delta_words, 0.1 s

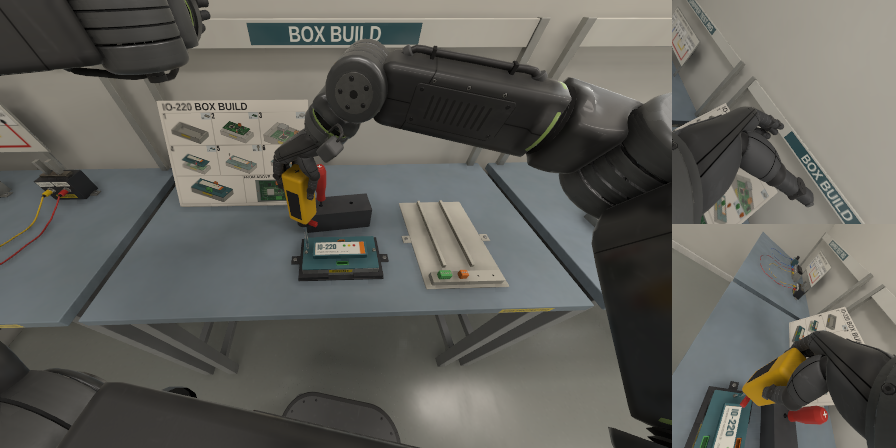R -66 256 317, 0 100 0, -93 0 37, 35, tips 18 16 104, 17 64 106, 3 63 104, -10 61 103, -23 59 91. L -159 14 444, 52 1 85, 85 -4 -52, 81, tips 13 10 103, 18 -89 104, 3 -89 105, -11 -90 102, -24 -88 86. Base. Camera 497, 0 74 67, 100 0 0

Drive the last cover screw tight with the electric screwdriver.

R right 67 up 14 away 4 cw 5 close 15t502553466i500466487m501482493r501493498l500500500 L right 1 tipaway 0 B500500500
